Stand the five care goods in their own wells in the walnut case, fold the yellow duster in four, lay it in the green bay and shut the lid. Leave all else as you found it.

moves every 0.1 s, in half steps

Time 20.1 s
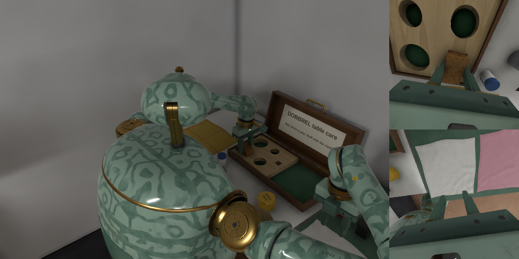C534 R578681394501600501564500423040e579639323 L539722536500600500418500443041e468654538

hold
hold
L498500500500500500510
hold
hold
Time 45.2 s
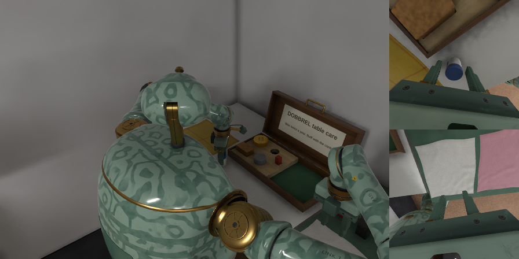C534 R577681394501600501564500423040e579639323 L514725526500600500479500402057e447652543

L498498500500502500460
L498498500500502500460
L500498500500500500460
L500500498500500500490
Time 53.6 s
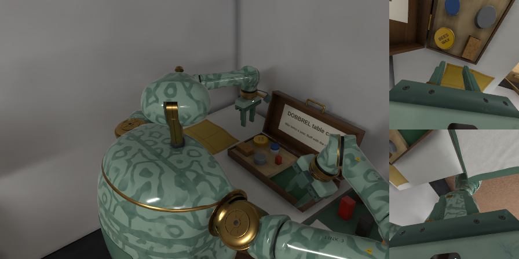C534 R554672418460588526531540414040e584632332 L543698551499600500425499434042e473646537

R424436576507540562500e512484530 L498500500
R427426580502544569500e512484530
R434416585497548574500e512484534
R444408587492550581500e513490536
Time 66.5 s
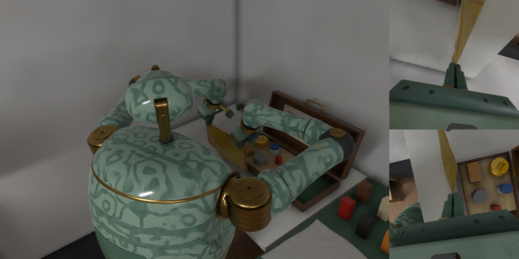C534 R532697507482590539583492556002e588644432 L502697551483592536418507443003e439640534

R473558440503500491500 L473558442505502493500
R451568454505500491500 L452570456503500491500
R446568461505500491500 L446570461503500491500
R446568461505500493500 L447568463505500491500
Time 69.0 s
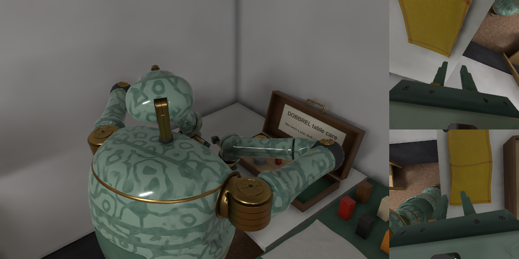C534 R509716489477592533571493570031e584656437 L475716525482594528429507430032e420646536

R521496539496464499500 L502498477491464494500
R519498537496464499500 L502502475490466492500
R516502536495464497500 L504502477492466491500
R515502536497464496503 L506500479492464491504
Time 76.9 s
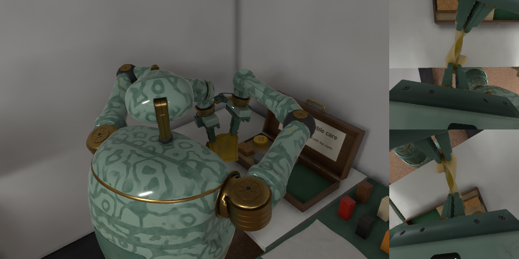C534 R526685514479598496468497595004e569639452 L506685507514599506532502405009e432627532

R572496469512536498500 L564496495516536497500
R572500471516534497500 L568500496517534495500
R572502473517534495500 L569502498519534495500
R572502473517534493500 L569502500519534493500
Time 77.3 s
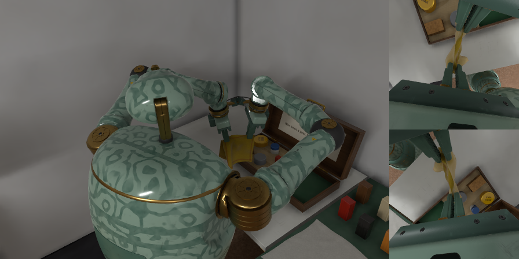C534 R541685507482598512492487599004e584640438 L520685506518597513508512401009e445629530

R570502473515534493500 L571500500519534491500
R568504474515534491500 L571500500516534489500
R569504476514534489500 L571502500516534489500e543536490
R569502476514534489500 L571502500516534489500
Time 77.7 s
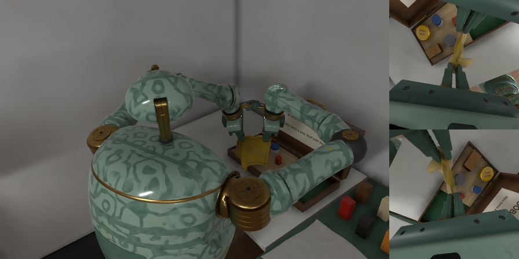C534 R556686502493596526515475596004e592640424 L534685505528594519484524404009e454634527

R566502474514536489500 L571502500516534487500
R565502474514536487500 L573502499514536485500
R563502475512534488500 L573502499514536485500
R563502477512534486500 L573502499514534485500
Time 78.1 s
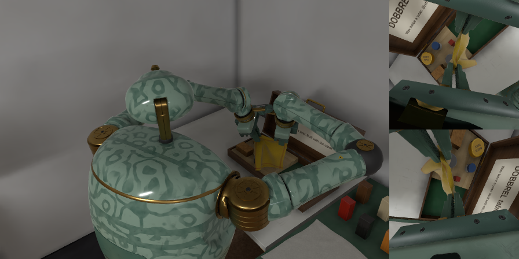C534 R569686497508593535536464586004e597640413 L549686505540589520463535414009e462642525

R563502477512534486500 L573502497511534484500
R563502477512536486500 L573502497511536484500
R561502477509536484500 L573500497511536484500
R559502477507536484500e503488481 L575500499509534482500
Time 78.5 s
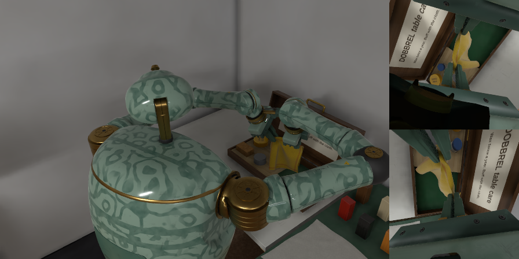C534 R582687492527588538552453571004e598640406 L565686505553584515447546429009e468649521

R557502478507534484500 L575500497507534482500
R559500479507534484500 L575502497507536482500
R560504481507534482500 L577506499509536480500
R561510487509534480500 L578510504508532478500
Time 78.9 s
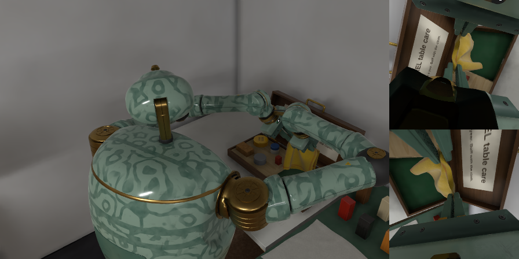C534 R595688488545582534562443554004e599639403 L580687504564576504437556446009e475656516

R561524501511526480500 L575522513510524478500
R562538515512516478500 L573536524512516476500
R555544525513508479500 L562542530514508477500
R545540526511502484500 L546540530513502481500
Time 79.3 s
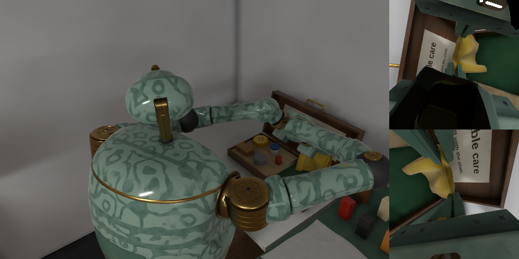C534 R608695490561572533560431541004e599644406 L595694508575566500440569459009e482663507

R524524518506498491500 L524524520508498488500
R507508505503498495500
hold
hold
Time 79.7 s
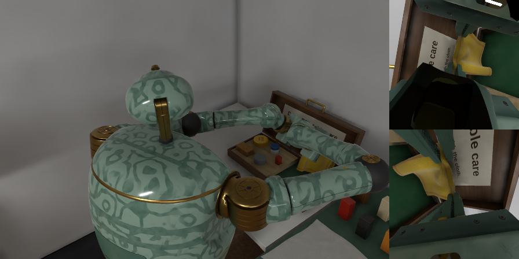C534 R611698492564568535556427539004e599647406 L598697510578562503443573462009e483665505

R498500500
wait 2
R498498500
hold
R498498500
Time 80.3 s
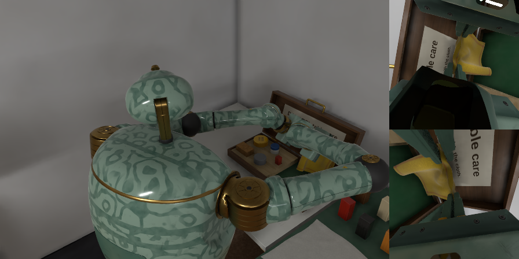C534 R611698492564568535556427539004e599647407 L598697511578562503443573461009e483665505

hold
hold
R507494505506500491500 L509494505506500491500
R516492511513500481500 L518492511513500481500
R521500515517500479500 L521498513514500477500
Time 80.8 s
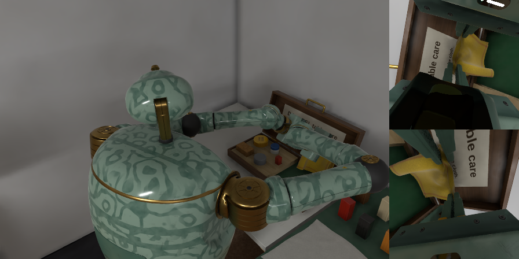C534 R612697494568563538552422536004e599648407 L600697512582557506448578465009e483666505

R521506515515500479500 L521506513514500477500
R514506510510500486500 L514506510
hold
R500498498
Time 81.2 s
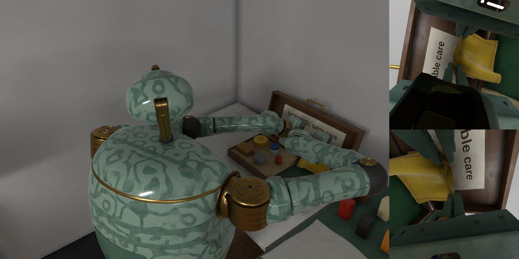C534 R615698496574553542544415530004e599651408 L603698514587549509456584470009e483669503

hold
hold
hold
R500498498
R502498498 L498498500
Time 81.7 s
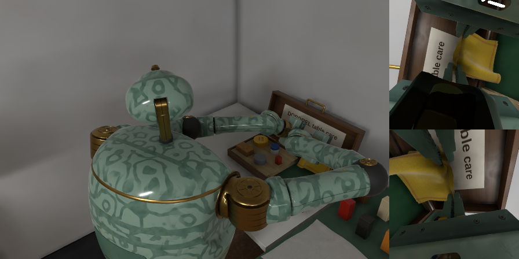C534 R615698496574553542544415530004e599651407 L603698514587549509456584470009e483669503

hold
hold
hold
hold
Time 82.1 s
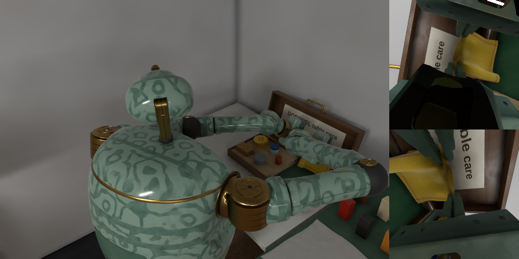C534 R616698496574553542544415530004e599651407 L603698514587549509456584470009e483669504

R493516495496500503500 L493518497498500502500
R484532491494500509500 L486534490495500507500
R465522476490500514500 L466524478490500514500
R449500462489500518500e504482487 L447500463487500519500e465496541
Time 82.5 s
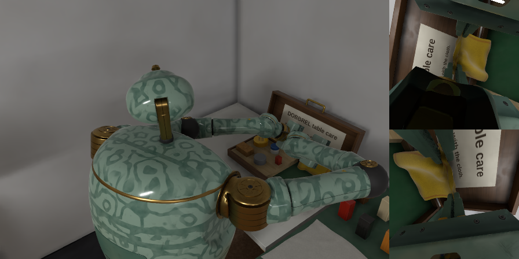C534 R611702492570560539550420534004e599652407 L599702511584555507451580466009e481671505

R435490455487500519500e503474485 L433490457487500521500
R433496453485500519500e502478489 L431494453485500521500
R435508455485502521500 L433508455485502521500
R435518457485502521500 L435518455485502521500
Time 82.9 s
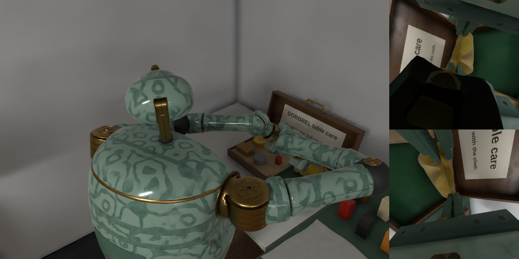C534 R597703483560573533560431541004e599648404 L585702502575566501440569459009e473670514

R437528456485500521500 L437530456486500523500
R440540458483500521500 L440538460484500523500
R449552464484500523500 L449550464484500523500
R458558471485500521500 L458558471485500521500
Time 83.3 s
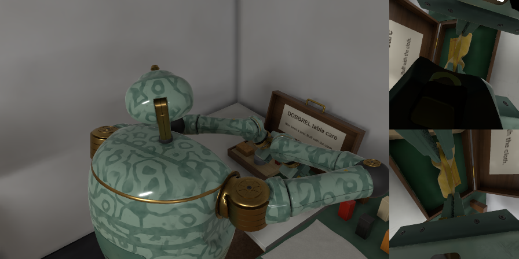C534 R586712476549584525569446547004e599649404 L574711494564576493431554452009e469672517

R468556477487500519500 L468558477487500519500
R474554482489500516500 L475552484489502516500
R481550487490500514500 L481548487490502514500
R486542490494500511500 L486542490494500511500
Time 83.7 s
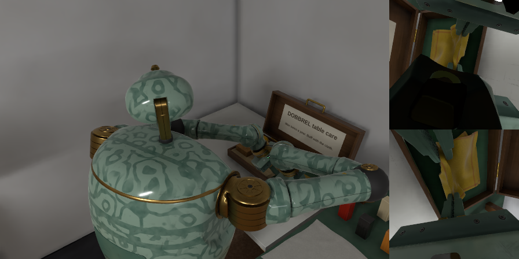C534 R581723472539590518575457551004e599653405 L569722491556582487425543449009e468676515

R490526492495500507500 L491526494
L495510497498500502500
hold
hold
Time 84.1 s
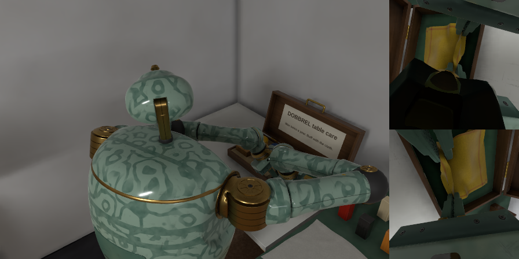C534 R581725472537591517575460552004e599655405 L568725490554583486424540448009e468678515

R495498497495500507513 L493496497495500507510
R488494492490500514516 L488492492490500514500
R486484490492500512500 L486484490492500514500
R484472489495500507500 L484474489495500507503
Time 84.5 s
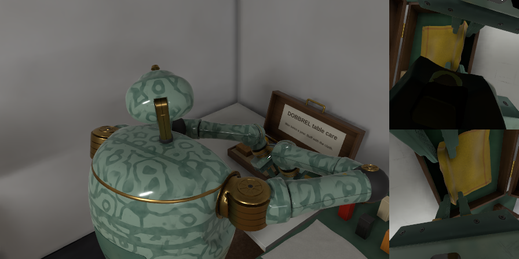C534 R578723470531594513578468554020e599654405 L566723489548586482422532447022e469676515

R486456490502500498500 L484456491502500498500
R489442494508500488504 L489442494508500488500
R493428497511500482500 L493428495511500484500
R498418498513500481500 L497420496513500481500
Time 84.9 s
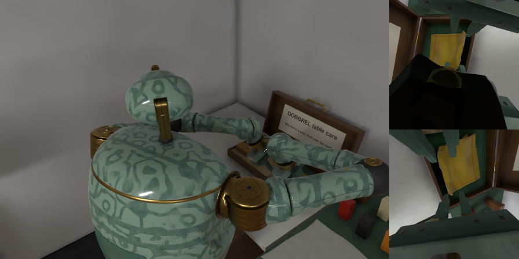C534 R577710469538591518575458551024e599648404 L564710488555583487425541448022e466671519

R500424500511500484500 L498426498511500484500
R500440500508502486500 L500440498508500486503
R500466500 L500464500505500493500
R500486500502500498500
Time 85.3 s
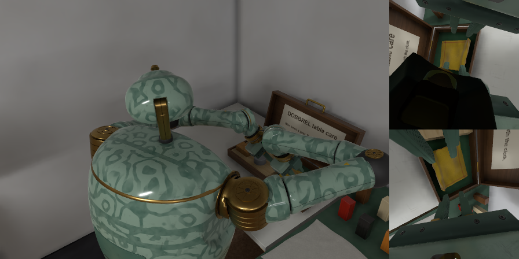C534 R576700469545587522572450549024e599641404 L564699488561579491429550451025e465666521

R500498500
hold
hold
hold
hold
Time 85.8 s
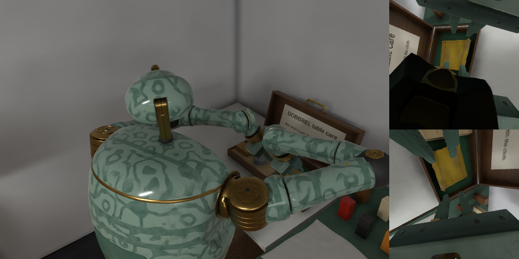C534 R577700469545586523572450549024e599641404 L564700488561579491428550451025e465666521

R507490515 L483496507500498502500
R514478534502500498500 L462492517501496506500
R523462561505500495500 L436488530502494510500
R530452578505498495500 L417488537504492513500
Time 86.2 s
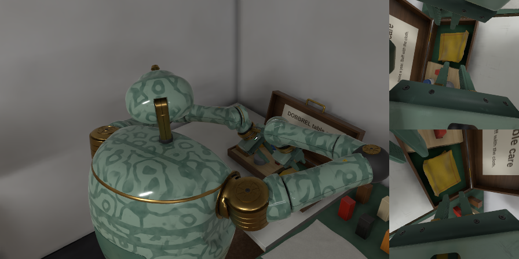C534 R580695478547585524571448548024e598639407 L555698492557582494428547449025e460664525

R534446587508498497500 L408486543505490517500
R534444589508498497500 L406484543503490518500
R536444589507498495500 L406484543503490518500
R536444589507498495500 L404484543503490518500
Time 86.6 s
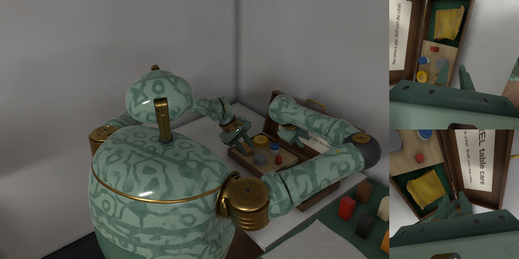C534 R588683496548583528569444547024e595636416 L536695501548588500427540445025e446656532

R536446589507498495500 L404484543503492520500
R536446589507498495500 L404484543503492520500
R536444589507498495500e467486557 L404486545503492520500
R536444591509498494500 L404484545505492519500
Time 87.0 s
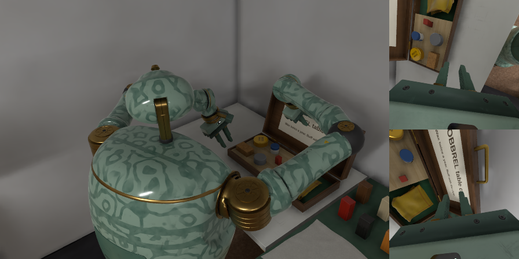C534 R596672515550580531567441545024e589634427 L516692510537593505426533442025e432649535

R534444589509498492500 L406484543505492517500
R533450583507498493500 L409486538503492518500
R525460563505498495500 L430490531500494514500
R518472542506498497500 L455490520502496510500
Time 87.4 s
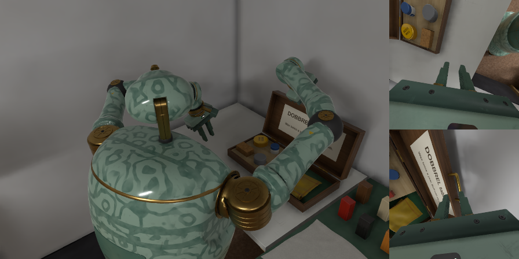C534 R602663530552578535564437544024e580633440 L500689518527596509426527439025e418644535

R509486519 L477494508
R505494505 L492498501501500504500
hold
hold
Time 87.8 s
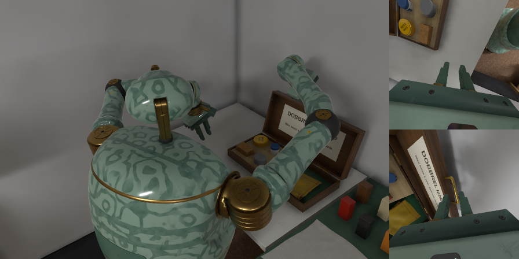C534 R603662532553577536564436543024e579633441 L499689519525596509425526439025e416643535

hold
hold
L500498498
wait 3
R512514508
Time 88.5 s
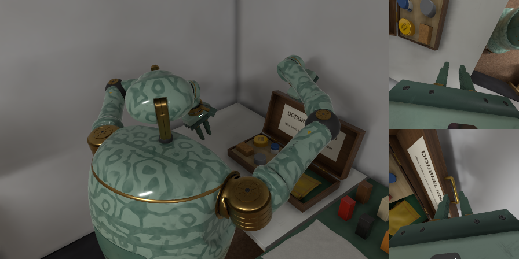C534 R603662532553577536564436543024e579633441 L499689519525596510425526439025e416643535

R525530516
R532540519 L500500498
R529536517
R518522509
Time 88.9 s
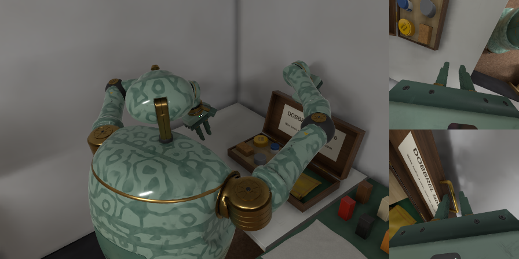C534 R609669536553577536564436543024e577637444 L499689518525596510425526439025e416643535

hold
hold
R500500500500500498483
hold
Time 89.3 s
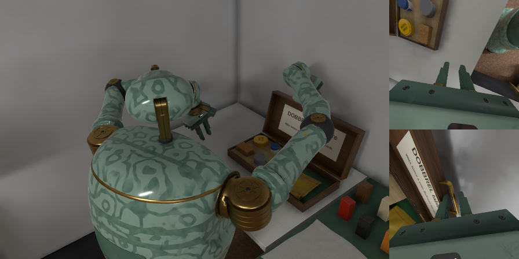C534 R609670536553577536563436543008e577638445 L499689518525596510425526439025e416643535

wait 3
R500498498500498500497
hold
hold
R474490482
